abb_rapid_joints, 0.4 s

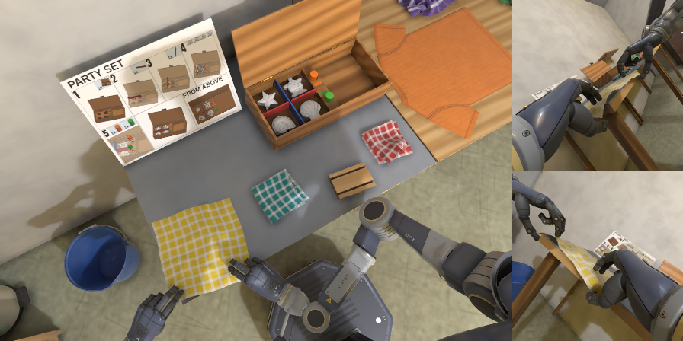R joints -14 42 -102 89 -40 -83 98, 347 214 -2, 60 33 -73, 64 35 68, 48, tips 15 16 124, 24 78 125, 6 79 125, -10 40 66, -21 39 59. L joints 93 42 -61 53 118 -106 -103, 366 409 -3, 38 -64 -66, -33 57 -75, 42, tips 15 -19 124, 23 -77 125, 6 -76 125, -10 -40 65, -21 -39 59. Torso joints 484. Base. Camera 303 173 946, 29 -14 -95, -47 -88 -1
T_ROB_R: MoveAbsJ [-14.4,42.1,-102.1,88.8,-39.6,-82.5,97.7], vmax, fine, tool0;
T_ROB_R: g_MoveTo 47.9;
T_ROB_R: Set_thumb [15.1,15.8,124.4];
T_ROB_R: Set_index [24.0,78.1,125.2];
T_ROB_R: Set_middle [6.2,79.3,124.8];
T_ROB_R: Set_ring [-9.7,40.1,65.7];
T_ROB_R: Set_little [-21.3,38.7,59.3];
T_ROB_L: MoveAbsJ [93.0,41.8,-61.2,52.7,118.4,-105.9,-103.4], vmax, fine, tool0;
T_ROB_L: g_MoveTo 42.0;
T_ROB_L: Set_thumb [15.0,-19.3,124.3];
T_ROB_L: Set_index [23.5,-76.5,125.3];
T_ROB_L: Set_middle [6.1,-76.1,125.0];
T_ROB_L: Set_ring [-9.7,-40.2,65.2];
T_ROB_L: Set_little [-21.0,-39.0,59.5];
Set_torso [483.7];
Set_base [0.0,0.0,0.0];

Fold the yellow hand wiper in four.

T_ROB_R: MoveAbsJ [-14.2,42.4,-100.4,90.6,-36.3,-82.4,95.0], vmax, fine, tool0;
T_ROB_R: g_MoveTo 36.1;
T_ROB_R: Set_thumb [15.2,21.7,124.2];
T_ROB_R: Set_index [23.8,72.2,125.2];
T_ROB_R: Set_middle [6.2,72.6,124.8];
T_ROB_R: Set_ring [-9.7,40.1,66.7];
T_ROB_R: Set_little [-21.3,38.7,60.3];
T_ROB_L: MoveAbsJ [92.3,41.0,-60.5,51.7,119.7,-106.5,-103.8], vmax, fine, tool0;
T_ROB_L: g_MoveTo 32.3;
T_ROB_L: Set_thumb [15.1,-23.3,124.2];
T_ROB_L: Set_index [23.5,-71.7,125.3];
T_ROB_L: Set_middle [6.1,-71.9,125.0];
T_ROB_L: Set_ring [-9.8,-40.2,66.6];
T_ROB_L: Set_little [-21.0,-39.0,60.5];
Set_base [0.0,0.1,0.0];
